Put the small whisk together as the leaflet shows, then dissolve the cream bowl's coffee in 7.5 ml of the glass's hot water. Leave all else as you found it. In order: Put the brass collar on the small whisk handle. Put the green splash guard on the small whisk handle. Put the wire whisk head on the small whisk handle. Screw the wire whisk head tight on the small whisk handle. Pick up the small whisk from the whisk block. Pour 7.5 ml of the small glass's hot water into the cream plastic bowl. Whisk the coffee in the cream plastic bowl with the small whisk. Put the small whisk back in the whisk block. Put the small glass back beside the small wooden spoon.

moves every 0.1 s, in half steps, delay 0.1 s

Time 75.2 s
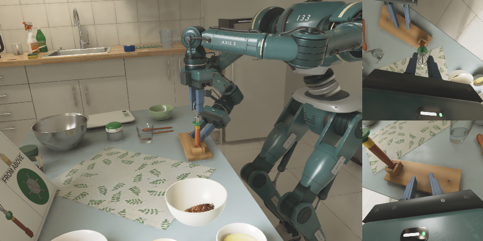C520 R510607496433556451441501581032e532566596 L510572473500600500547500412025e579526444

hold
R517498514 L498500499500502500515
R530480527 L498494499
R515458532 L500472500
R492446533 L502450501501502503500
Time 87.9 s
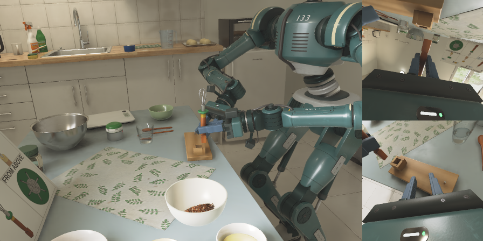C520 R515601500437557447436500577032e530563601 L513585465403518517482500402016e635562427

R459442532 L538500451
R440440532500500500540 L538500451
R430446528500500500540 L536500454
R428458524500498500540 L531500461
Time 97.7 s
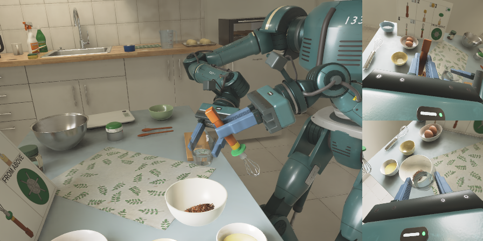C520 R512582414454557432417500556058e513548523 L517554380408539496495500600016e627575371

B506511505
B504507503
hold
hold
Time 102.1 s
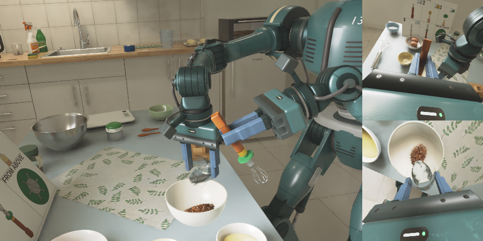C520 R510589405506599509416501555058e522533474 L518554375408539495494500600016e629575367

R502498501
R503500502
R506500502
R509500501
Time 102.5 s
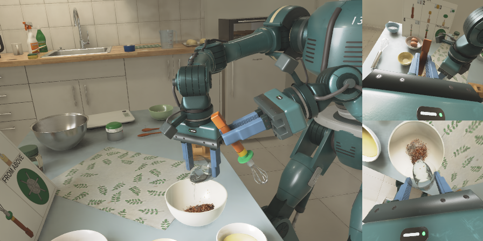C520 R511589406506599508416501555057e521533475 L518554375408539495494500600016e629575367

R511498502
R511500502
R511500502
R512500503
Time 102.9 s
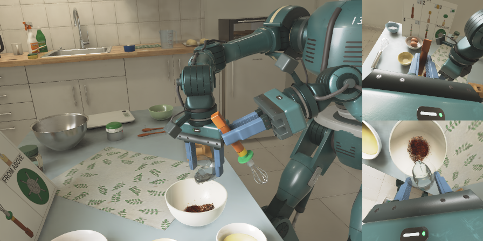C520 R513589406506599508416501555057e521534476 L518554375408539495494500600016e629575367

R512498503
R511498502
R511500502
R511500502
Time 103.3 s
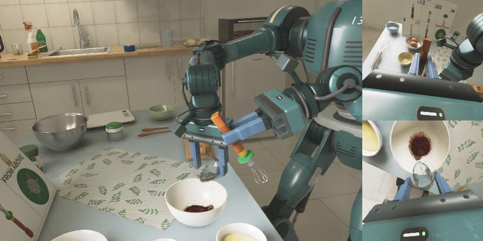C520 R516589407506599508416501555057e520534477 L518554375408539495494500600016e629575367

R509500501
R509500501
R509500501
R506498502
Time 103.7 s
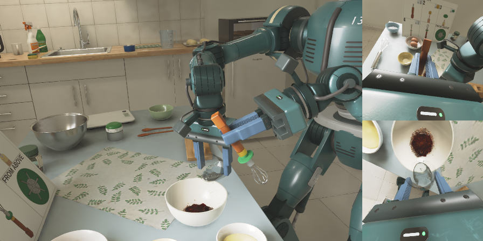C520 R518589407506599508416501555057e520535477 L518554375408539495494500600016e629575367

hold
R502500501
R502502501494500505500e491494513
R500502500486500510500
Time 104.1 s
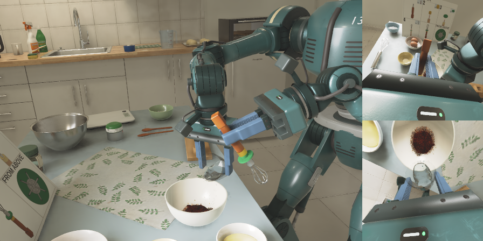C520 R518590407504600506416500555057e519534479 L518554375408539495494500600016e629575367

R500502500483500510500
R502502501482500512500
R502498504478500514500
R501494506474500516500
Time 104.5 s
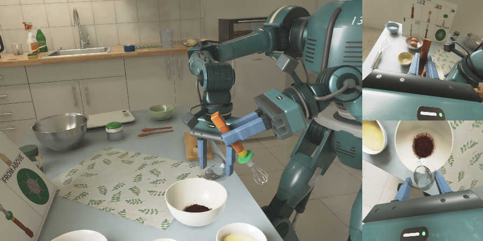C520 R519590407495599492416500555057e515535487 L518554375408539495494500600016e629575367

R499492512473500518500
R499490516473500518500
R494490523473500518500
R488490528473500518500
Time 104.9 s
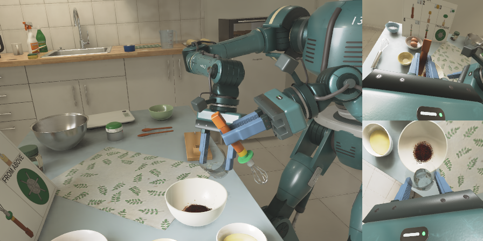C520 R518588411481594471416500555057e512537500 L518554375408539495494500600016e629575367

R483488536473500518500
R482486541474500516500
R490492525483500510500
hold
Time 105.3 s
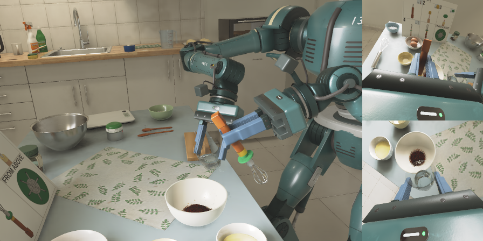C520 R515585418471584455416500555057e510538515 L518554376408539495494500600016e629575367

R500500500
hold
hold
hold
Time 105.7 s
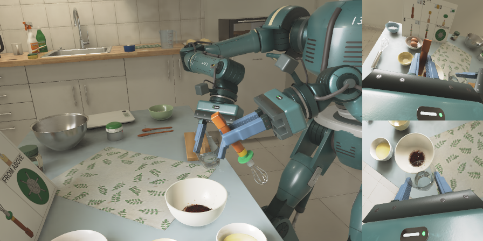C520 R515585418470584455416500555057e510538515 L518554375408539495494500600016e629575367

hold
R489494519489500509500 L465512522
R480486540477500516500 L430526547
R477486548472500517500 L419528556
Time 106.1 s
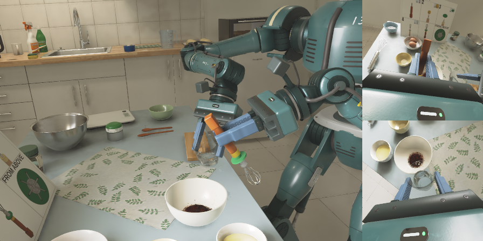C520 R513584423465578448416500555057e511539524 L510557380408539495494499600016e622576371

R479484546470500519500 L421526553
R479482546472500520500 L422530551
R481484543474500516500 L425532550
R489490527485500512500 L440546542
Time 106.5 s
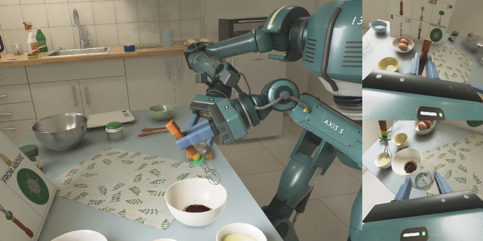C520 R508580433456559433416500555057e516541543 L493564392408539495494499600016e608577382

L460560526
R500500500500500500500 L480576511
L495582504
L501562503
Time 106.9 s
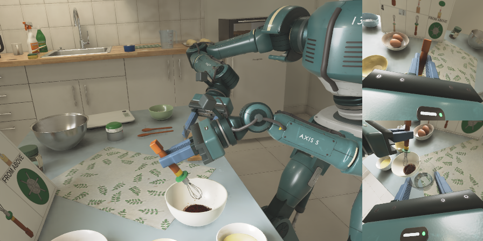C520 R508580434455557431416500555057e517541544 L487579395408539495494499600016e608580388

L502532501
L501516498
L501508498
L500504500
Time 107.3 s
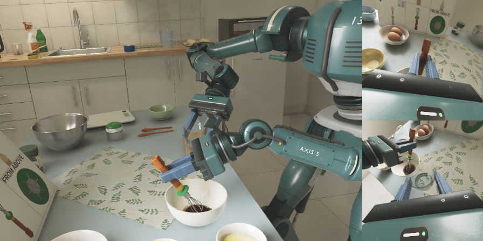C520 R508580434455557432416500555057e517541544 L487584395408539495494499600016e610582389

hold
hold
hold
hold
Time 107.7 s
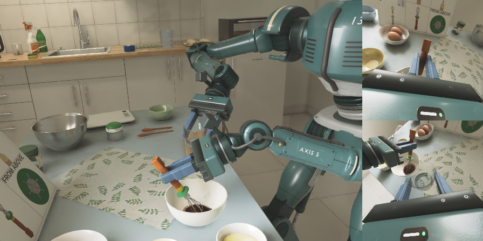C520 R508580434455557432416500555057e517541544 L487585395408539495494499600016e610582389

hold
L502498501
hold
L500498500
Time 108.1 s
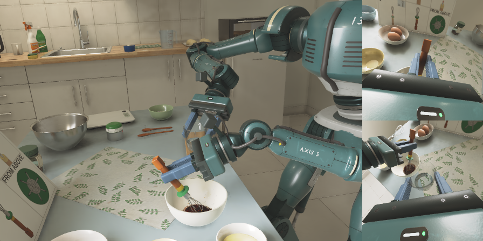C520 R508580434455557432416500555057e517541544 L487584396408539495494499600016e610582389

hold
hold
hold
hold
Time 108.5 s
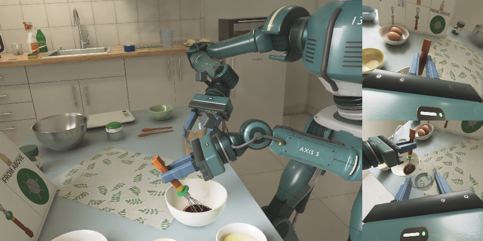C520 R508580434455557432416500555057e517541544 L487584395408539495494499600016e610582389

hold
L500502500
L500504500
hold
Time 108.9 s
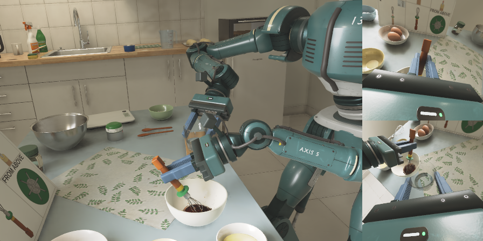C520 R508580434455557432416500555057e517541544 L487585395408539495494499600016e610582389

hold
hold
hold
hold
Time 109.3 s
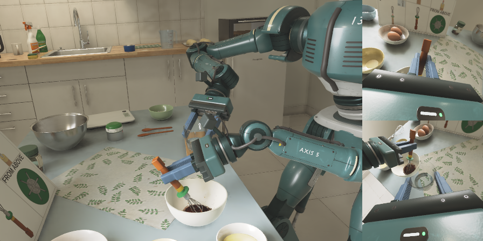C520 R508580434455557432416500555057e517541544 L487585395408539495494499600016e610582389

L500500500
hold
hold
L482496505
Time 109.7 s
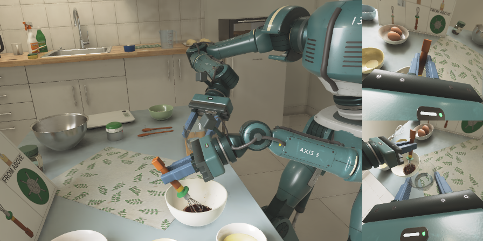C520 R508580434455557432416500555057e517541544 L487585395408539495494499600016e610582389

L471494504
L498496482
L534498468
L542500499
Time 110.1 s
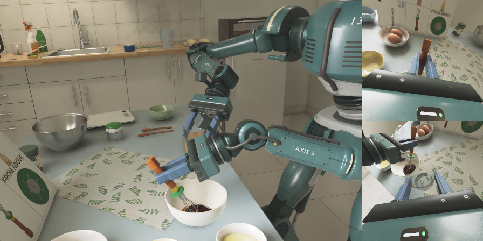C520 R508580434455557431416500555057e517541544 L487584392408539495494499600016e610581387

L525500541
L483500539
L451500508
L471500471
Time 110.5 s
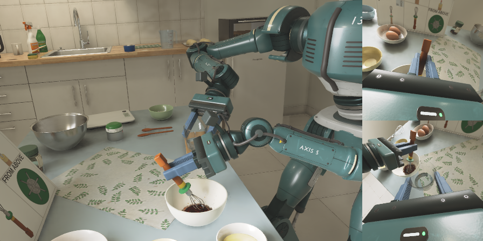C520 R508580434455557432416500555057e517541544 L485584398408539494494499600016e607581391

L513500453
L538498483e534510475
L539498529e530520501
L501500542
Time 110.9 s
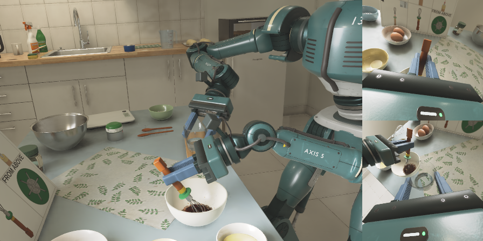C520 R508580433455557432416500555057e517541544 L490584395408539495494500600016e612583388

L458500527
L462502484
L494500452
L530498470
